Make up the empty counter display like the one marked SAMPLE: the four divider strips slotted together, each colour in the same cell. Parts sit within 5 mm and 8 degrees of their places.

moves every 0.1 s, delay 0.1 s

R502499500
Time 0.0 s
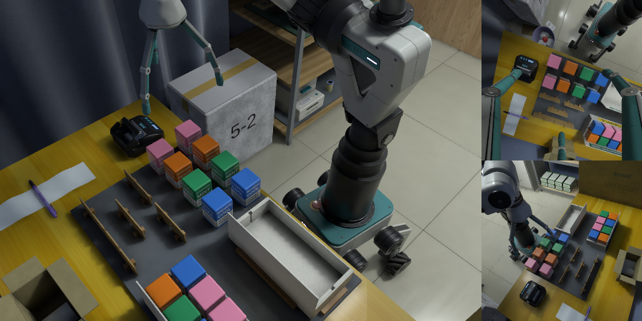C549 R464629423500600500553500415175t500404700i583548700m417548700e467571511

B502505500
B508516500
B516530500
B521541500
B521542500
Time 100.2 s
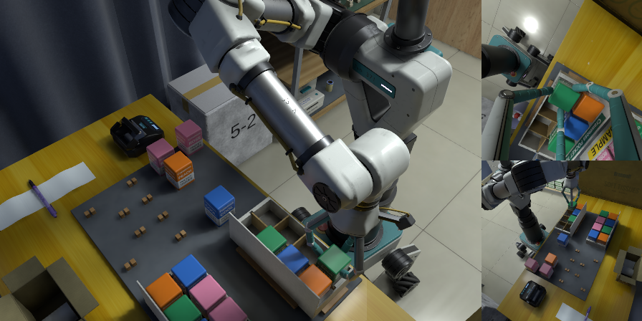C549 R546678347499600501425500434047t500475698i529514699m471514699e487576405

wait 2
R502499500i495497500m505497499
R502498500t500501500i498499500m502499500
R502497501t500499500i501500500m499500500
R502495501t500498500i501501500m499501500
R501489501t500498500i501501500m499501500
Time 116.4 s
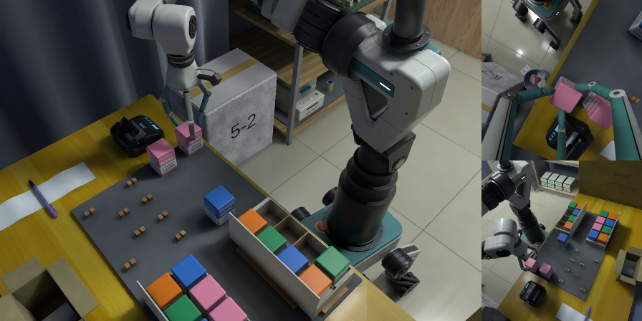C549 R466680443500600500425500434049t500476699i531517700m470516700e477611530

Ri491497498m510497498
hold
R502494499
R504486496m508498499
R512480487
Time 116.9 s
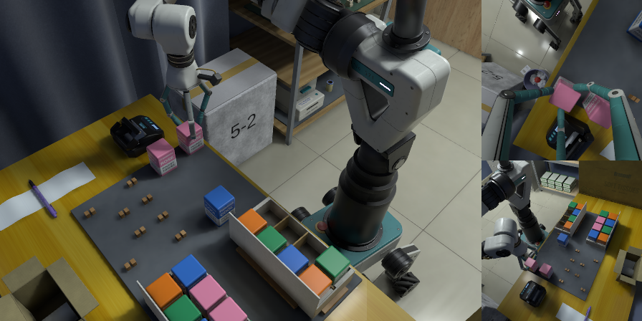C549 R466679443500600500425501434047t500476698i530515699m472514699e477611530

R523477474i493497499e485481480
R535477461e478473466
R543478450e472466452
R548479445m507497498e471463442
R550480442e473461435
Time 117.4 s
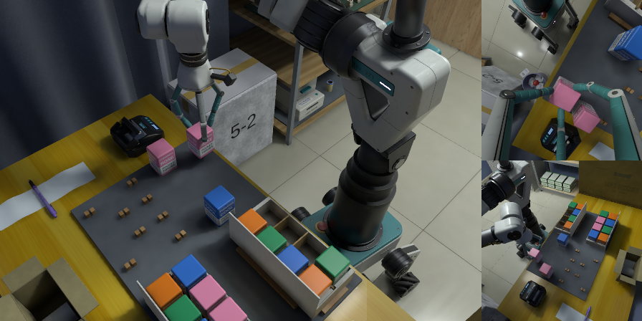C549 R476671431500600500425500434047t500476698i530515699m472514699e471603521

R551480442e477462431
R552481442m506497499e482463427
R551482441i493496499e487467422
R551482441e493468421
R551481441e500468421
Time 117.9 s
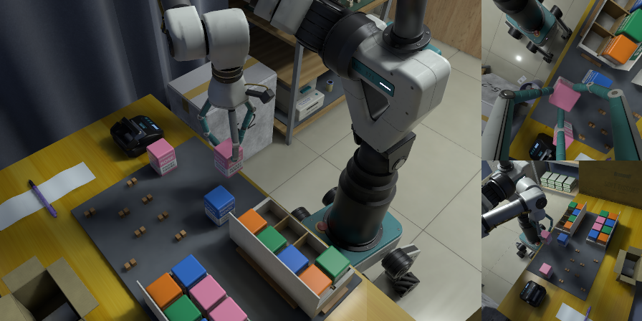C549 R495664408500600501425500434047t500475698i530515699m472514699e461587492

R552481441i494497498
R552481441m506497499
R552482441m506496499e515476425
R550485443e521478427
R548490446500501500500
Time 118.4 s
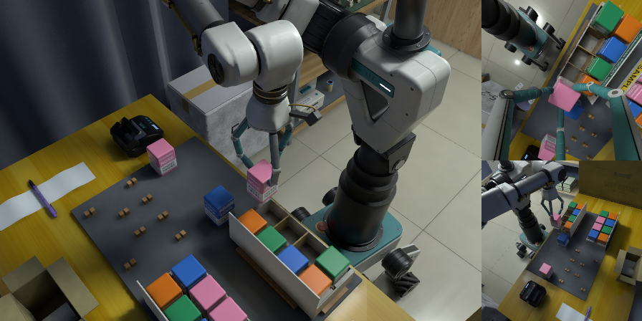C549 R514657385500600501425501434047t500475698i530514699m472513699e463575459

R541497454i494497499
R531506465
R520509478i494496499
R511508489
hold
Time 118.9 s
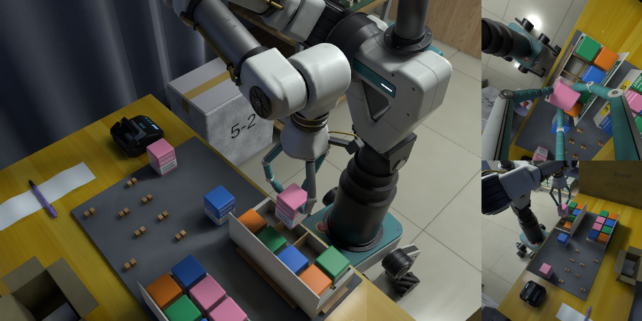C549 R527658370500600501425501434047t500475698i530514699m472513699e471570437

hold
hold
hold
R501503498499500500500
R500508498498500501500
R499516498
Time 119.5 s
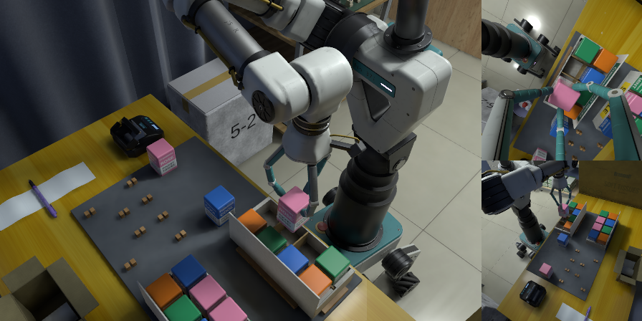C549 R527659369500600501425500434047t500475698i530513699m472513699e471571435

R500523498e497507496
R500531499
R501535500
R501536500
R501533500
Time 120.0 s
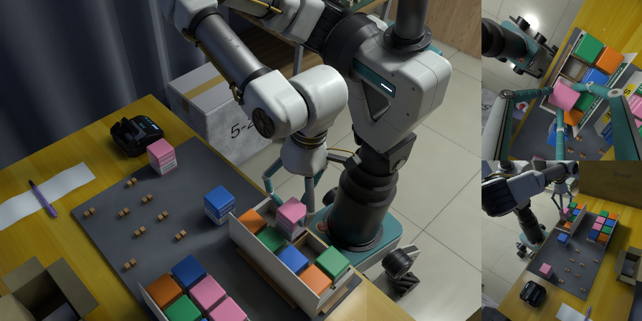C549 R526668369499600499425499434047t500475698i530513699m472513699e470574433

R501527500
R502521500
R502513500
hold
hold
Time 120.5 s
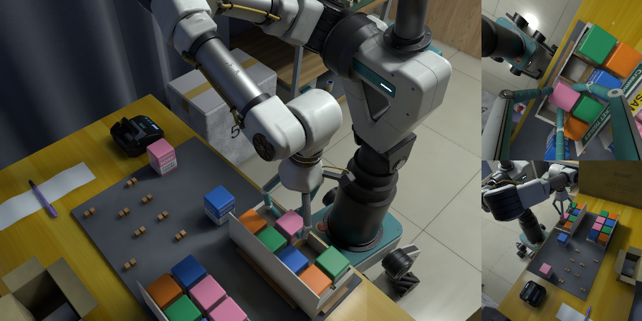C549 R526679369499600499425499434047t500475698i530513699m472513699e468579430

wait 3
R501499500t500502500i497499500m503498500
R502498500t500499500i500500501m500500501
R502497501i501500500m499501500
R502495501t500498500i501501500m499501500
R501489501t500498500i502501499m498501499
R497483502t500497500i502502500m498501500e500492511
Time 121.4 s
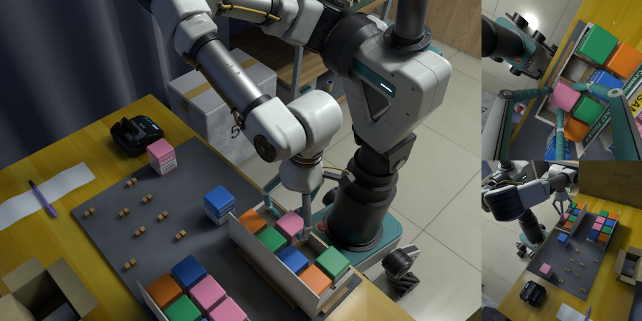C549 R527679369499600499425499434050t500473698i531514700m470514700e468579430

R485479510t500492501i504504500m497504500
R470479521t500492501i502504500m498504500
R456484532t500494501i500502500m499503500
R446489540t500497500i498501500e477509573
R442494544i498500500e479513578
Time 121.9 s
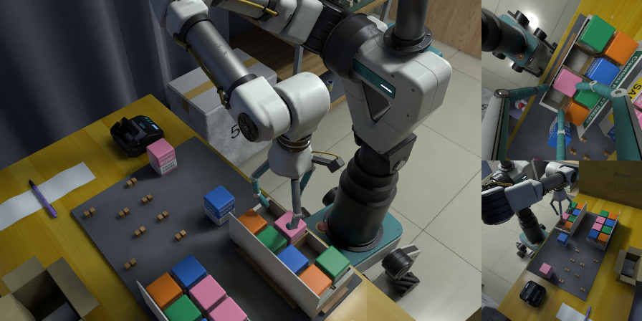C549 R519672374499600499425499434062t500464699i535518699m467518700e465577441

R440497545e484517578
R440499546e488521578
R440500545501500500500m500501500e493521577
R440499545
R440499545
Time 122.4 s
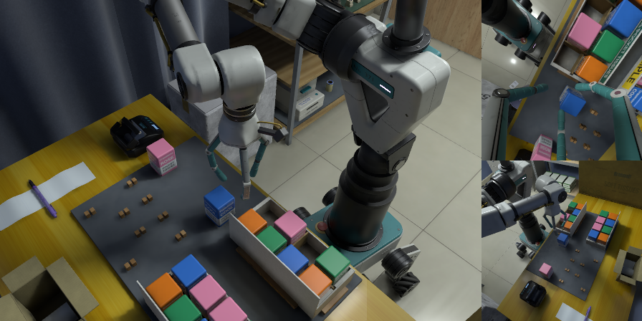C549 R496671391500600499425499434062t500463699i533519699m467518700e459583471

R440499546
R439500546e510524562
R440500546e513522560
R440499545e515519553
R443499543501501501500
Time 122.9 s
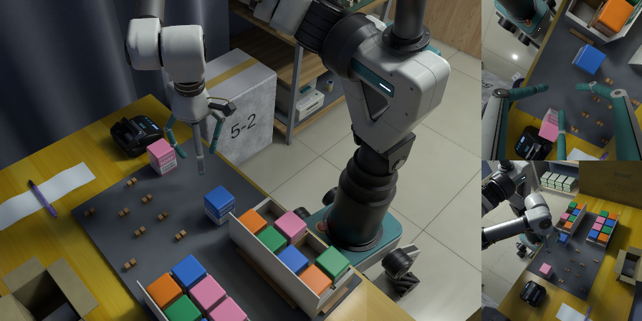C549 R472671409500600499425499434062t500463699i533519699m467519700e461592497

R448499539
R458499532
R468499524
R480499515501500500500
hold
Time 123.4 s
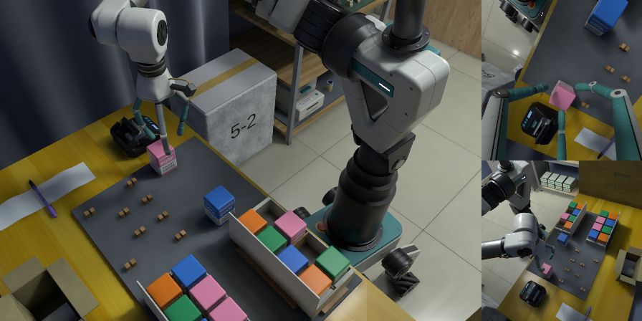C549 R453671423500600499424500435062t500463699i533519699m467519700e466599512

R497499503
hold
hold
hold
R502505500t500496500i502502500m497502500
R502510500
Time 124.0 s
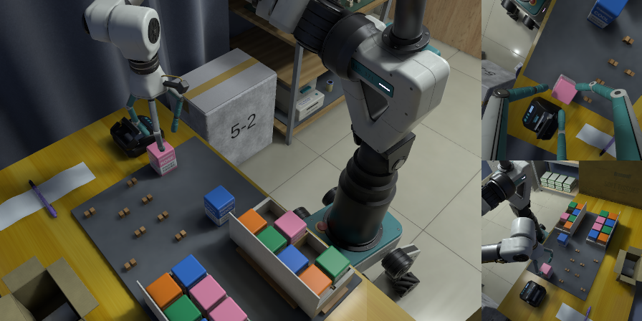C549 R450671426500600500424500435062t500463699i533519699m467519700e467599513

R502517500
R502520500
R502519499i501500500
R501515500
R501509500
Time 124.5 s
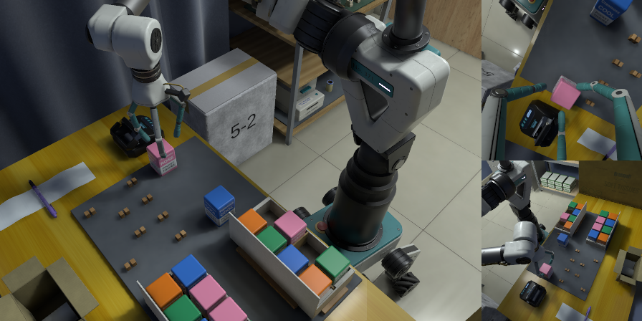C549 R450677426500600500424500435069t500459699i535520699m465520700e466602513

hold
hold
hold
hold
Rt500503500i498499500m503499500
Rt500508500i493496500m507496500
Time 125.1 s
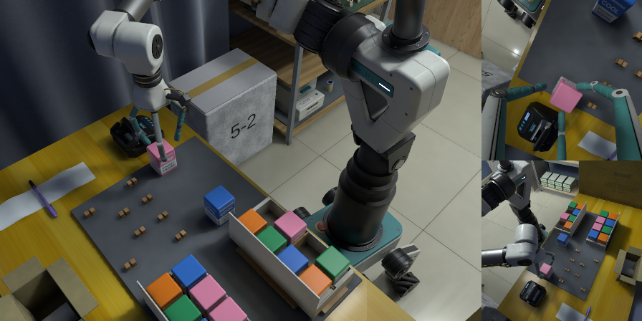C549 R450680426500600500424500435069t500459699i535520699m465520700e466602513

Rt500512500i490494500m511494500
Rt500512500i490494500m511494500
Rt500512500i501501500m500501500
Rt500500499i497500499m503499499
Rt500501499i491497498m509496498
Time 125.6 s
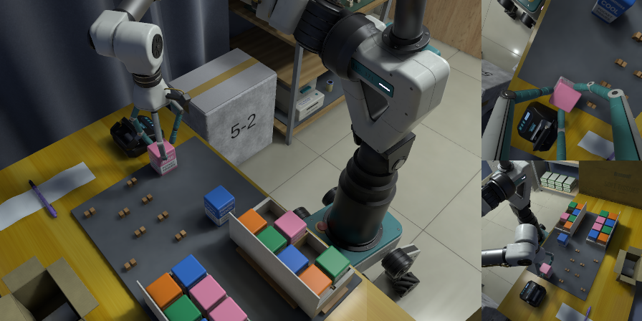C549 R450680426500600500424500435050t500476699i531517700m470517700e466602513

Rt500501498i488494497m512494497
Rt500504499i489495498
hold
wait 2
R502497499m509496498e501497501
R502489499
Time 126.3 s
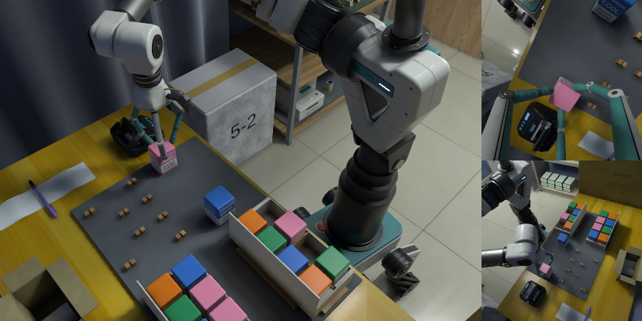C549 R450680426500600500424500435047t500475698i529514699m472514699e466603513

R503478498
R507463495
R514452489i492497499
R527449480e498477483
R541453470e496471475
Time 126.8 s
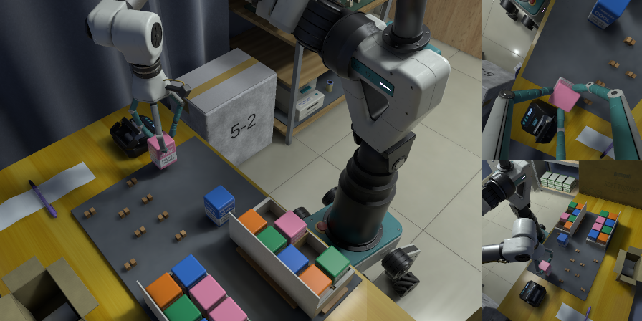C549 R452671424500600500424500435046t500475698i529514699m472514699e466599512

R552464461i492497498
R558475456
R562483454500499500500
R563488453e493473449
R564491453
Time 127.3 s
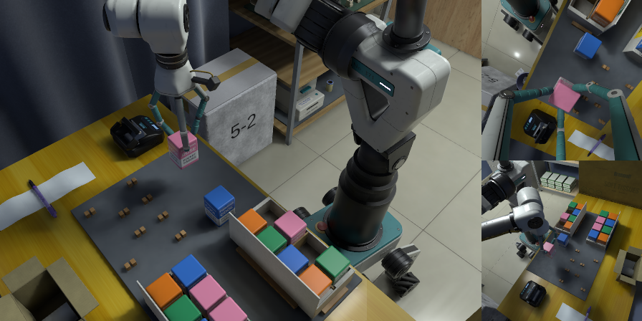C549 R469658410500600500424500435046t500475698i528514699m472514699e463588498

R564491453
R564492453e501475438
R564492452i492496498e505475435
R564492453e509476434
R564492453e513477434
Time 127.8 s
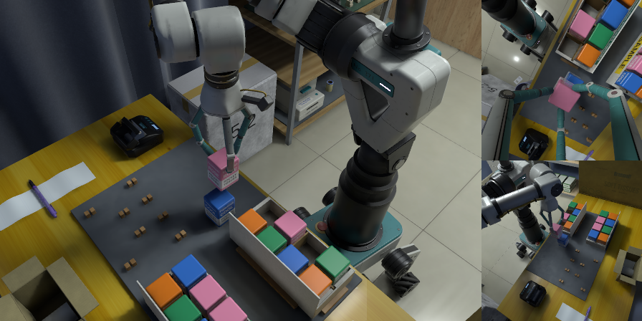C549 R493655392499600500425500434046t500475698i528514699m472514699e463576474

R564492453e518479432
R564492453m508497499e522481432
R564494452e526484431
R563496453e528487434
R560503456e529492437
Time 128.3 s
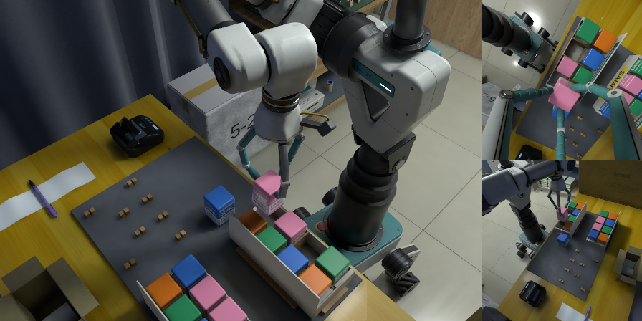C549 R517652373499600501425500434046t500475698i529514699m472514699e470567447

R554510461e527497444
R540517471e519503457
R526521481e511506471
R514516490e504507484
R507510496
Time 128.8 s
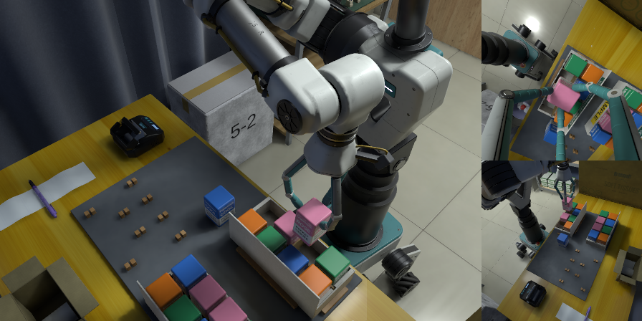C549 R536656359500600501425500434046t500475698i529514699m472514699e480565425

hold
hold
hold
hold
R499503499501499499500
R498507498502499498500
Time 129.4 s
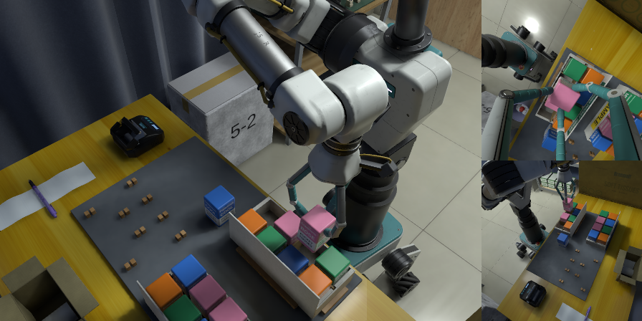C549 R537659358500600500425500434046t500475698i529514699m472514699e480566424

R498514498m508496498
R499520498
R501526499
R501530500e496515490
R501531500e497514490
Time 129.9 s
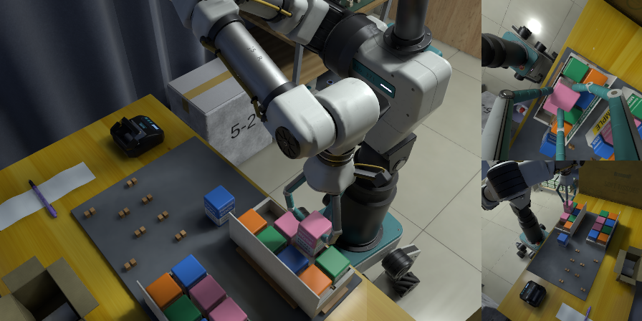C549 R536664358502600502425503434046t500475698i529514699m472513699e479570422

R501529500e497512492
R501524500e498510493
R501518499
hold
R502505500
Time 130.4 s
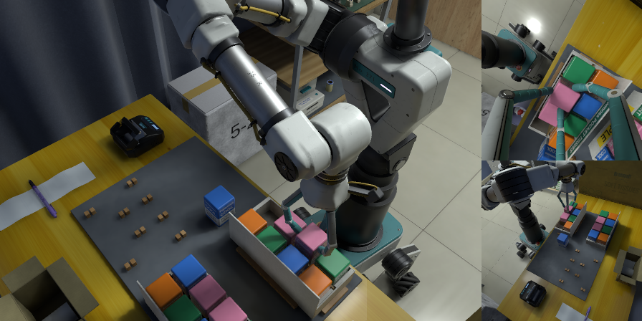C549 R536675358502600502425503434046t500475698i529514699m472513699e478574418

R501502500
hold
R501500500t500504499i493496498
hold
Rt500503499i495497499m505497499
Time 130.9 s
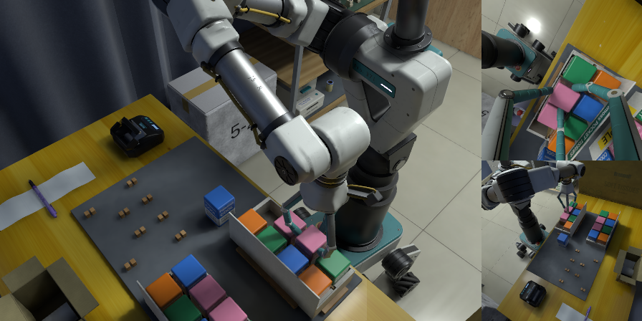C549 R536676358502600502425502433046t500475698i529513699m472513699e478574418

R502498500t500501500i498499500m502499500
Rt500499500i500501500m499500500
R502496501t500499500i501501500m499501500
R502494501t500498500i501501500m499501500
R501489500t500497500i502501500m498501500
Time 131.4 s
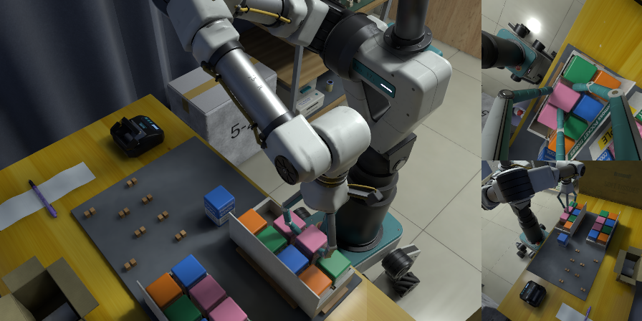C549 R536676358502600502425502433050t500473698i530514699m470514700e478574418

R498484501500501500500t500492501i504503500m496503500
R489481504500507500500t500492501i504504500m497504500
R481480510501513500500t500494501i502503500m499503500
R475483514501519500500t500497500i499501500
R474487515500523501500m501501500e490490531
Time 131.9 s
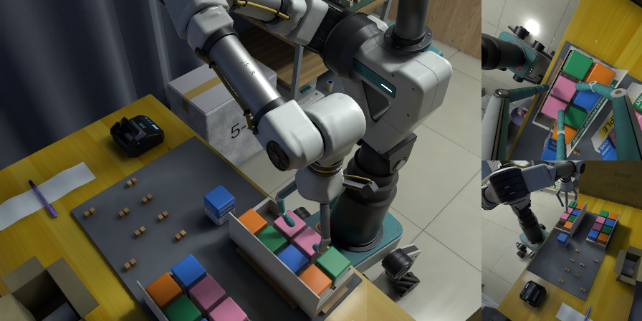C549 R533670360502600502420503439062t500464699i534518699m467518700e477572422

R474492514500525501500t500499500i499500500e492489530
R475494514500526501500
R476495514500526501500
R476496514501526501500
R475496514500526501500
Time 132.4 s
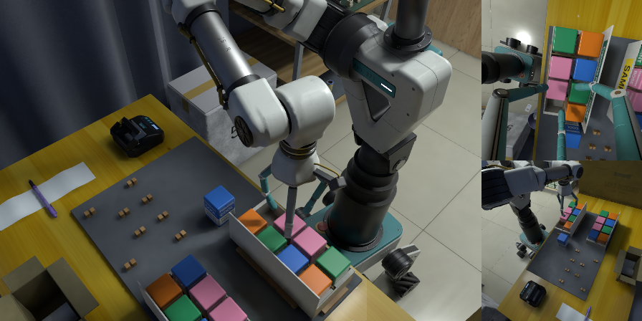C549 R522667365502600501405502469062t500463699i533518699m467519700e474568433

R475497514500527501500e495494527
R475497514500527501500e495494528
R475498514500526501500e496494527
R475497514500526501500e496496526
R475498514500526501500e497496525
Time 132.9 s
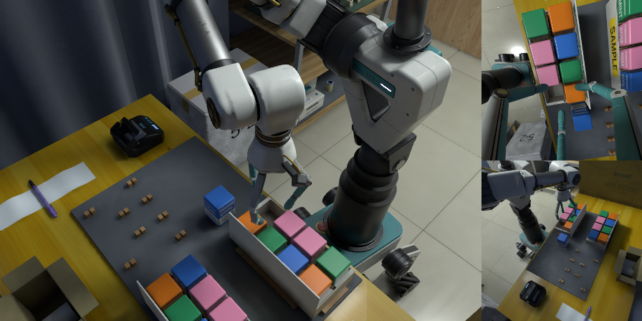C549 R512667371501600500400501503062t500463699i533518699m467519700e472565444

R475497514501526501500e497496525
R475498514501526500500e498497524
R475498514500526500500
R475499514500526501500
R476500514500526501500
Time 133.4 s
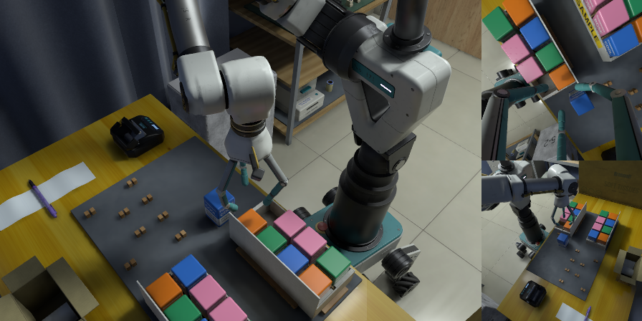C549 R502666376501600500407501537062t500463699i533518699m467519700e471563453

R476501514500526501500
R475503514500526501500e491510522
R476506514500526501500e489513521
R478510512500522501500
R483514510501516501500
